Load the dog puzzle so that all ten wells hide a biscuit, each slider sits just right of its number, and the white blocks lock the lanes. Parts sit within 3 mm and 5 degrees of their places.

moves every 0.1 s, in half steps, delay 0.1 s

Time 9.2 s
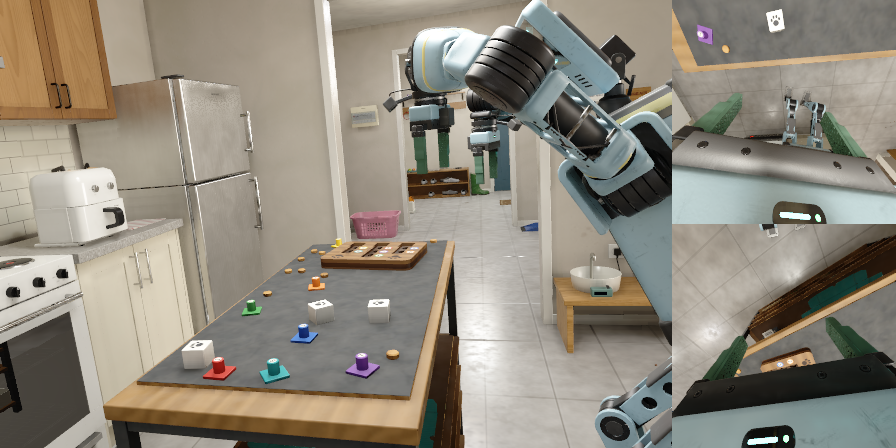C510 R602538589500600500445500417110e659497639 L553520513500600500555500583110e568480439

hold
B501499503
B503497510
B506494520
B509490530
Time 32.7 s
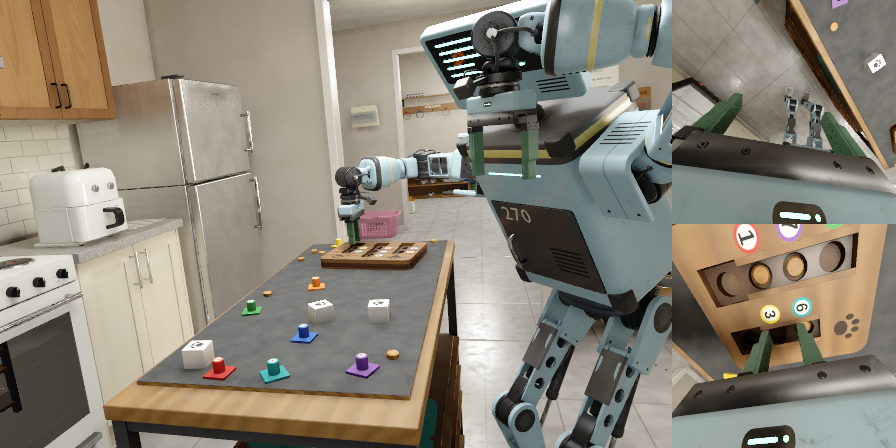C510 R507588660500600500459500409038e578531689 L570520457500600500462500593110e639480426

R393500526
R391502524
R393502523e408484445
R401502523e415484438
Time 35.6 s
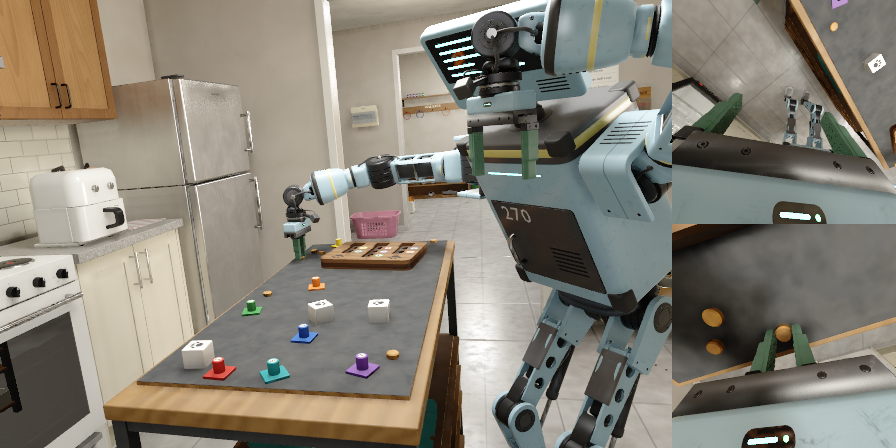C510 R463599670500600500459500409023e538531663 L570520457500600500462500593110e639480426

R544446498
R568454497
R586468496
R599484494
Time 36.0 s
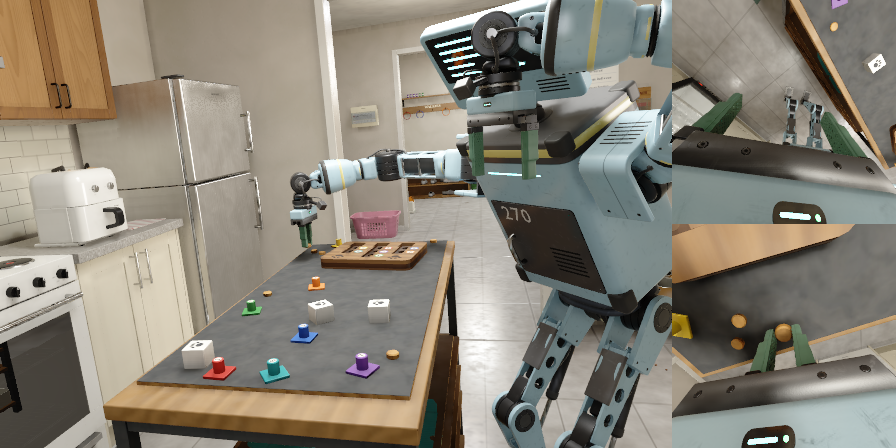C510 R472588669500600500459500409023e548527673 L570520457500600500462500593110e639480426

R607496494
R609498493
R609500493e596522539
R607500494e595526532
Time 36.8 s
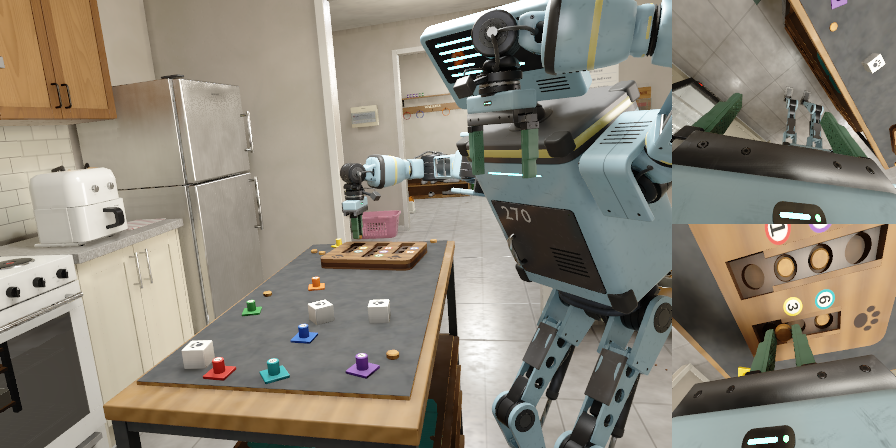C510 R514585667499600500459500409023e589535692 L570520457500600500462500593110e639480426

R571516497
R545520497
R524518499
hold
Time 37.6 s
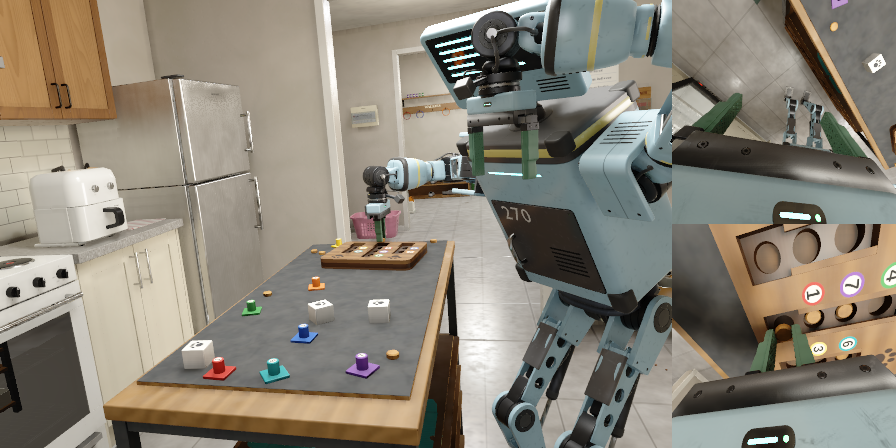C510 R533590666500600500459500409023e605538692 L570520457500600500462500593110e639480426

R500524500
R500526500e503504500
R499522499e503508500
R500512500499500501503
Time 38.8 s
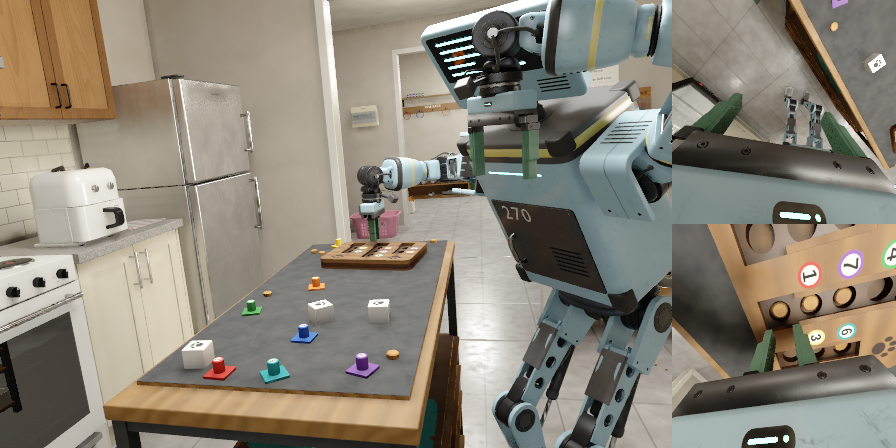C510 R526589668500600499459499409026e601537693 L570520457500600500462500593110e639480426

R398496537
R397500538
R397500538
R397502538
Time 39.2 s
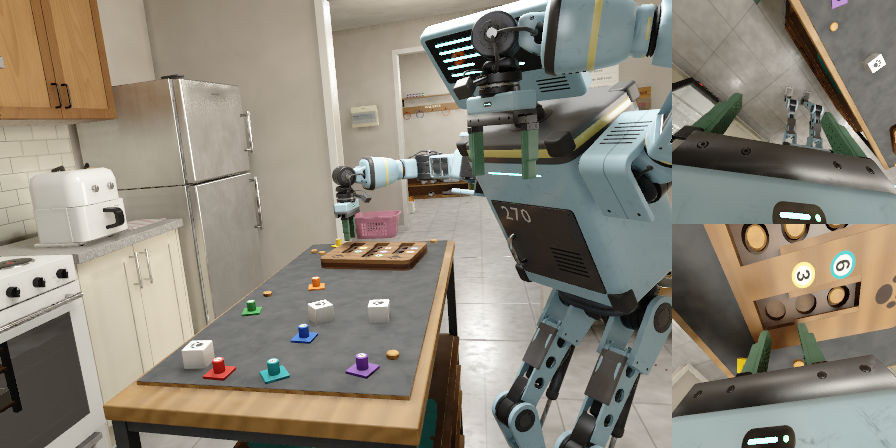C510 R504588676501600499459500409038e582533690 L570520457500600500462500593110e639480426

R405502536
R415502531
R435504526
R455504517
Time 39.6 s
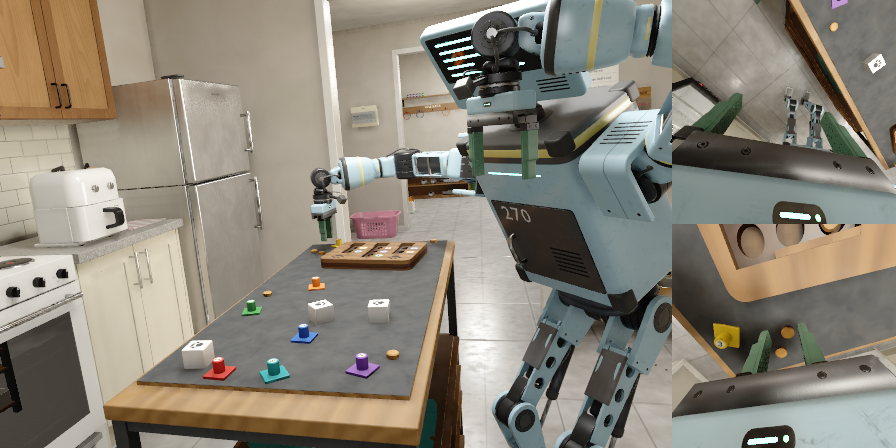C510 R487588683501600499459500409038e563529683 L570520457500600500462500593110e639480426

R477504509
R493502504
hold
hold
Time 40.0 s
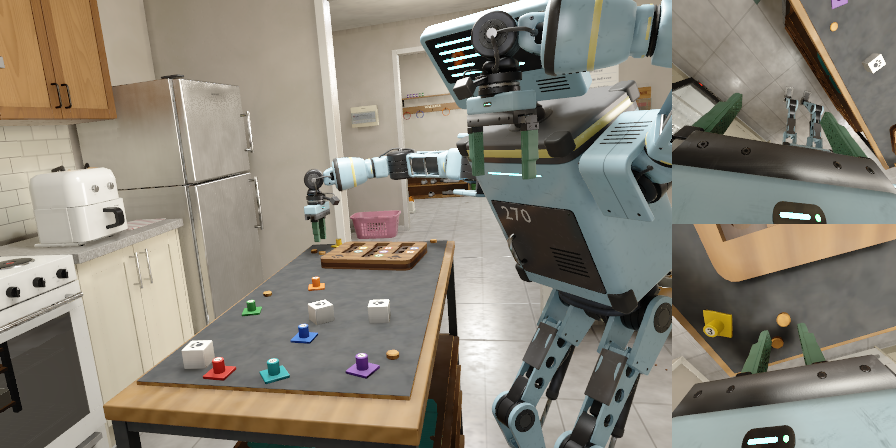C510 R480589685500600500459500409038e557528679 L570520457500600500462500593110e639480426

R500516500
R500534500
R501548501
R501550501
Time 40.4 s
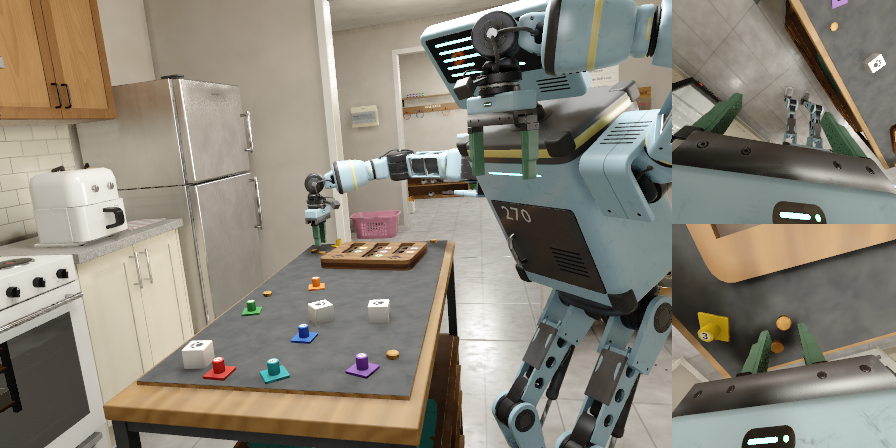C510 R480593685500600500459500409038e557529679 L570520457500600500462500593110e639480426

R500538500
R500522500
hold
R500502500
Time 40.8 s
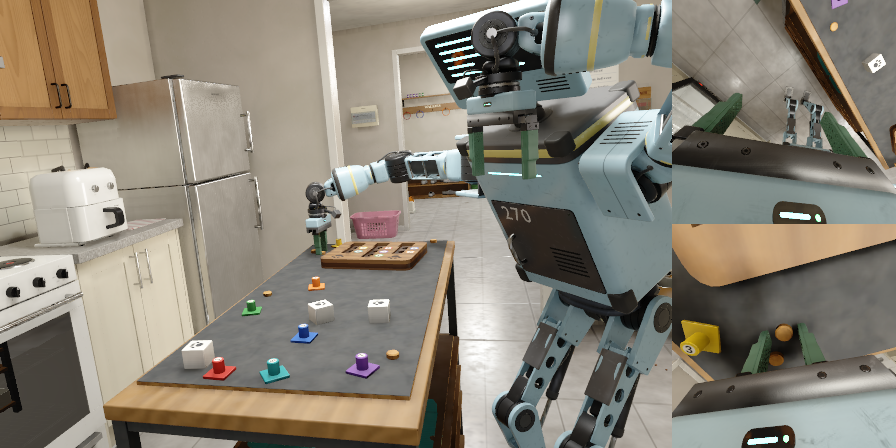C510 R481600685500600500459500409038e556530678 L570520457500600500462500593110e639480426

hold
R500500500500500500482
hold
hold
hold
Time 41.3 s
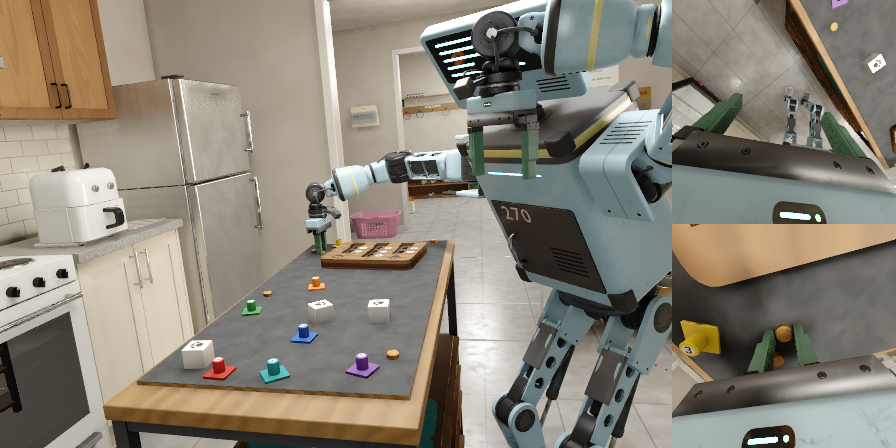C510 R481600685500600500459500409027e556530678 L570520457500600500462500593110e639480426

R500488500
R500468500
R500454500
R500452500
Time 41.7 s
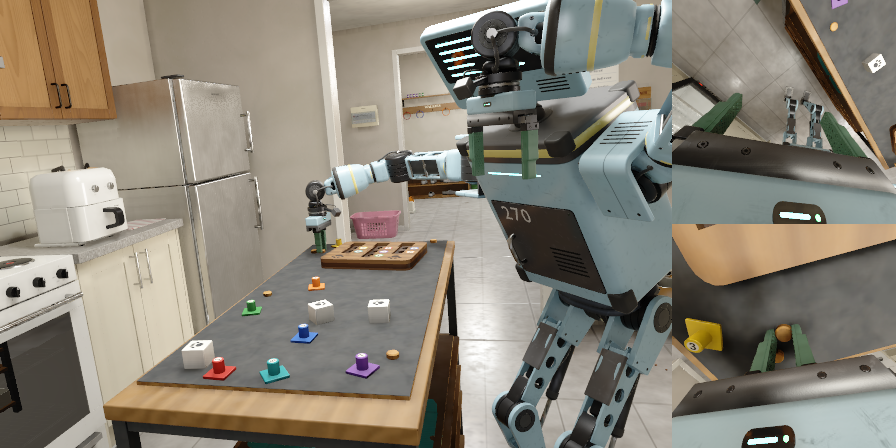C510 R481597685500600500459500409023e556530679 L570520457500600500462500593110e639480426

R510458496
R527468490
R548480486
R566488479
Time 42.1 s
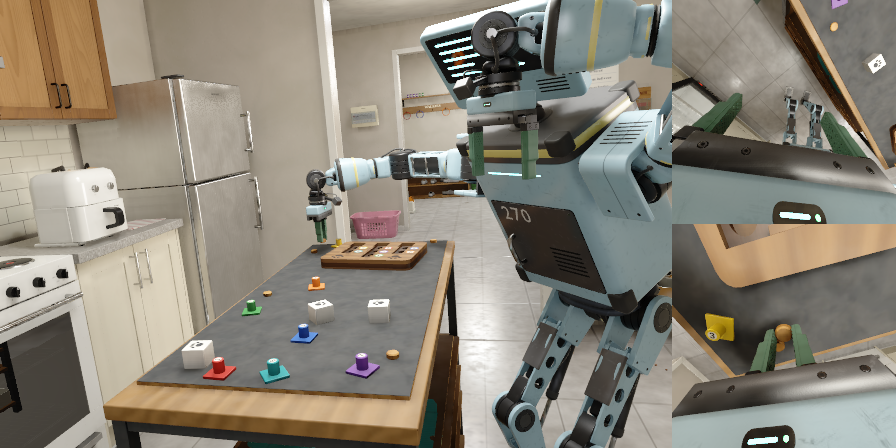C510 R483588684500600500459500409023e560529681 L569520457500600500462500593110e639480426

R579494474e576520534 Le499500501
R583498473
R579504474
R572506479
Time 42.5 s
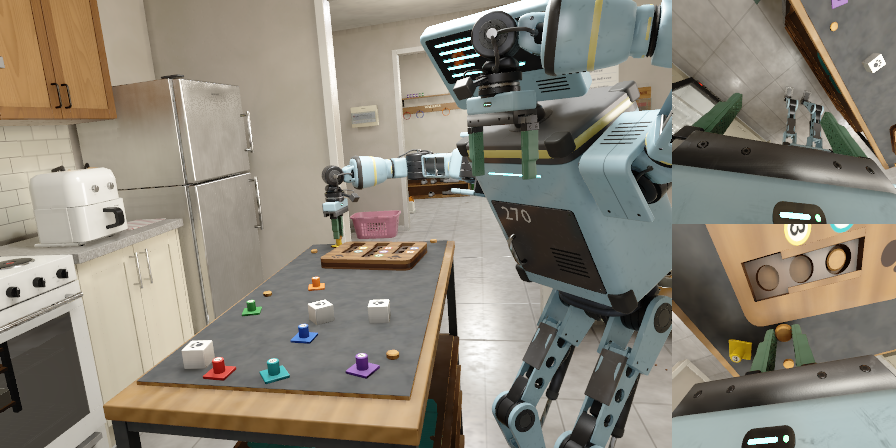C510 R499587679499600500459500409023e576532688 L570520457500600500462500593110e639480426

R558510481
R541514487
R523512491
R508506497
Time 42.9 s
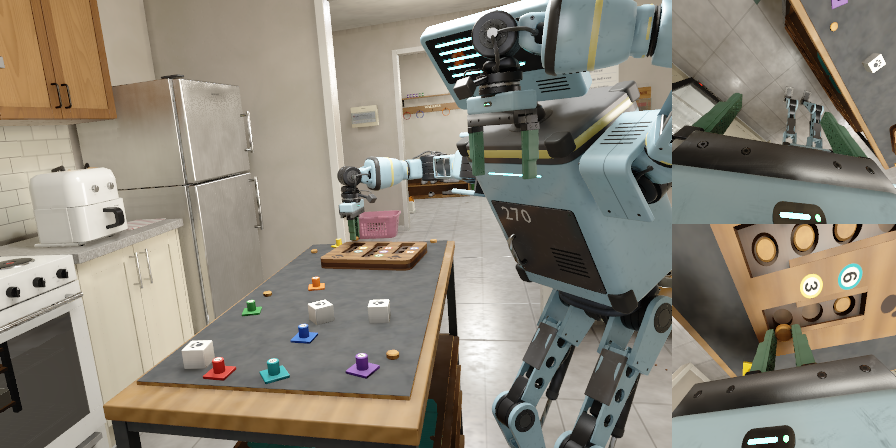C510 R512589675500600500459500409023e587534691 L570520457500600500462500593110e639480426

hold
hold
hold
R499508499
R499518499e501510499
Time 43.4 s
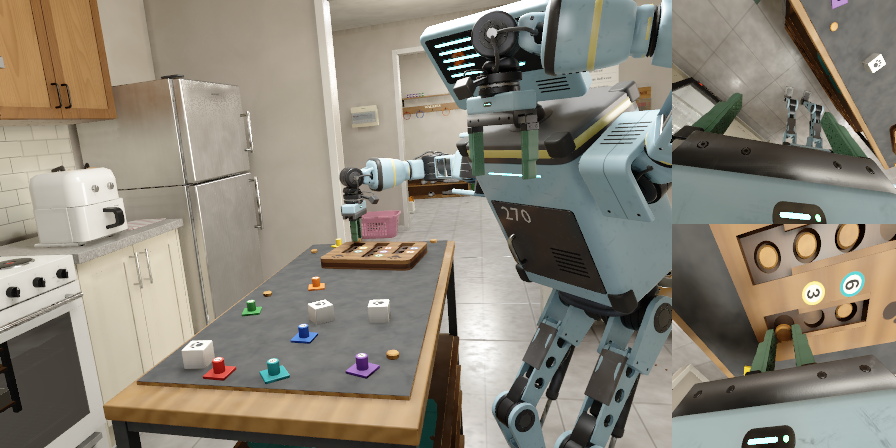C510 R513589675500600500459500409023e588535691 L570520457500600500462500593110e639480426

R500526500e503508500
R500528500
R501522499
R500512500499500501504
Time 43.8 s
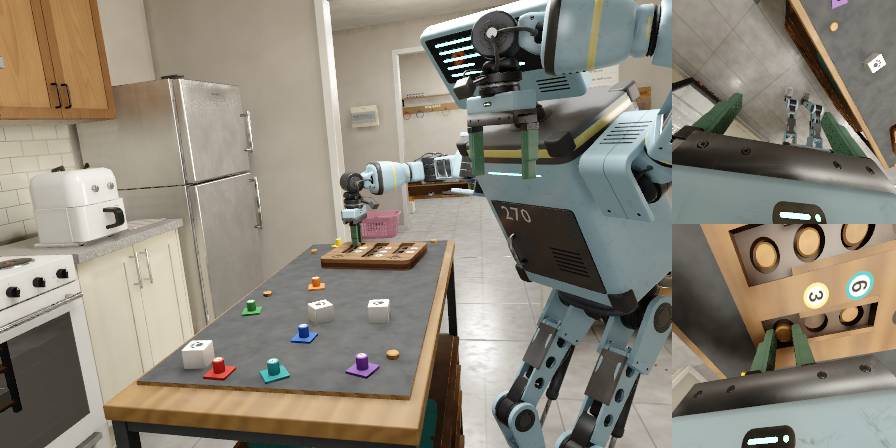C510 R513594675500600500459500409023e588535691 L570520457500600500462500593110e639480426

hold
R501498501
R500484500
R496470501500502500500
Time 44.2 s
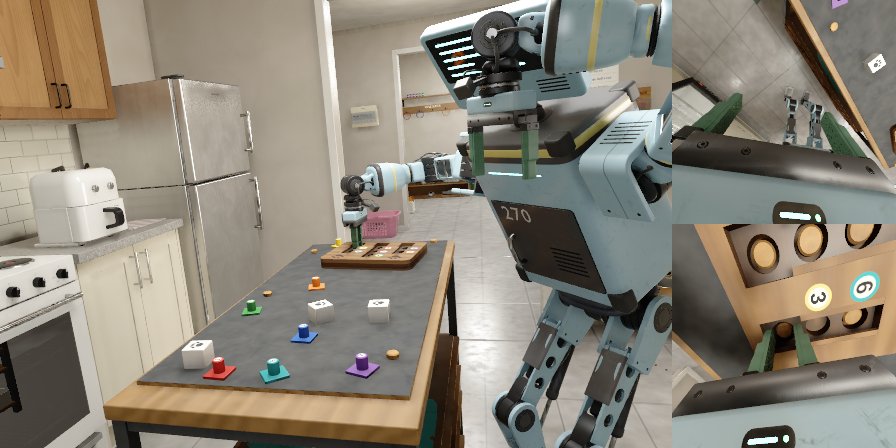C510 R513596675499600499459499409027e588535691 L570520457500600500462500593110e639480426

R477466511500504500500
R455472523501508499500
R427482534501512499500
R408492544500516500511
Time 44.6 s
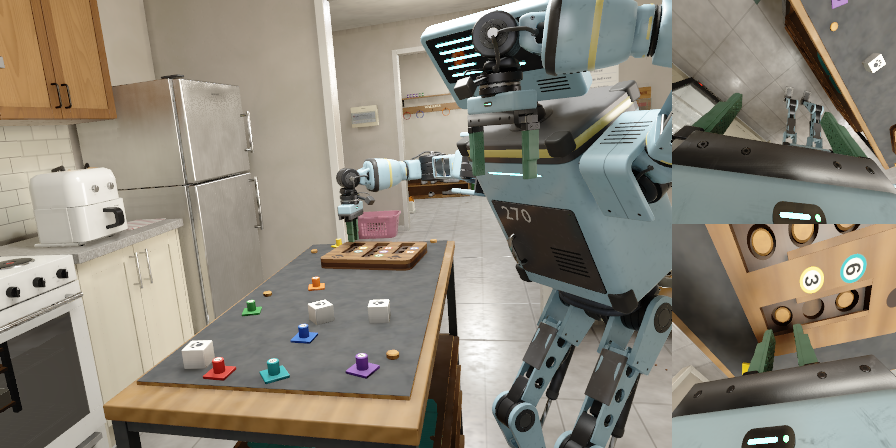C510 R510590676499600499457499410027e584534691 L570520457500600500462500593110e639480426

R401498548500518500500
R403500550501516501500
R410500545501516501500
R421502540501516501500
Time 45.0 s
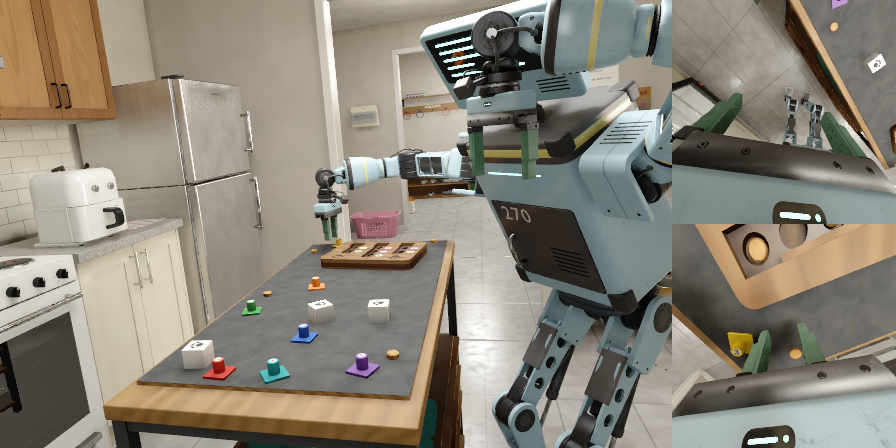C510 R488588687500600499445499416038e564529684 L570520457500600500462500593110e639480426

R438502531503514500500
R453502524503510500500
R475502514501506501500
hold
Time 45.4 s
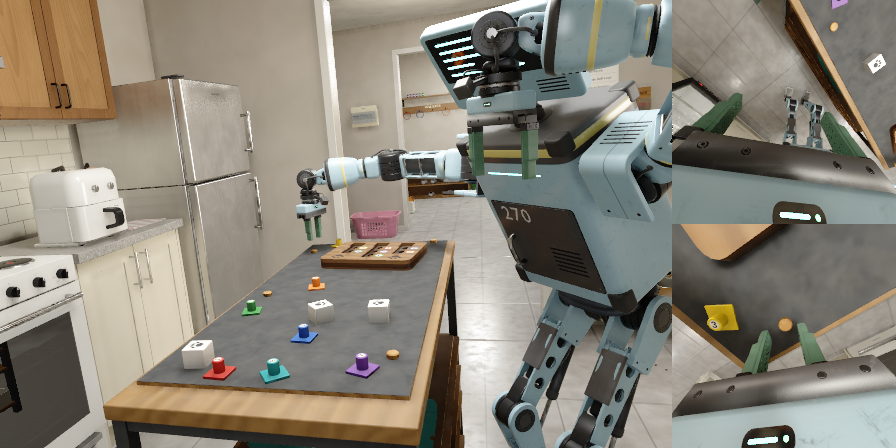C510 R474588694501600500437500422038e547528672 L570520457500600500462500593110e639480426

hold
hold
R501518501
R501536501
